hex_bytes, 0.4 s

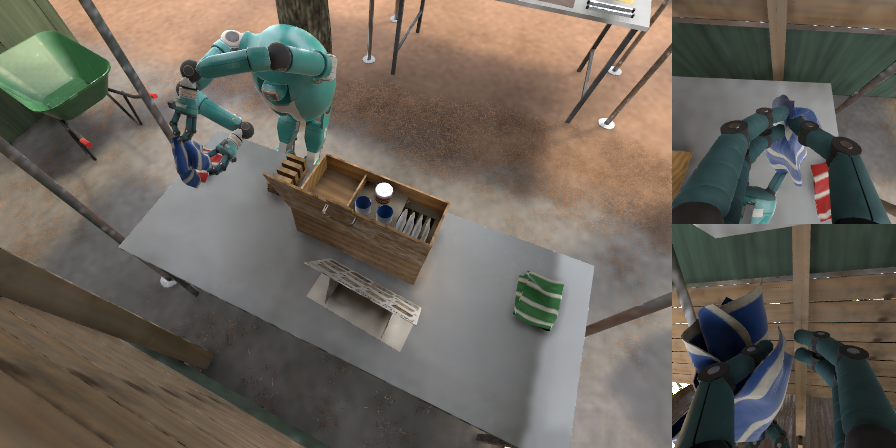R -558 1109 894, -57 6 -82, 82 0 -57, 23, tips 0 -21 145, 12 19 146, -12 20 146. L -594 937 898, -31 71 -63, -90 0 44, 0, tips 0 13 145, 12 -2 146, -12 -3 146. Base. Camera 1382, -3 87 49, 100 3 0

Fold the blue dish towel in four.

8147F5781800800800D1C800800800800800800800800800800800800800800800FFF800800800800800800800800800800800800
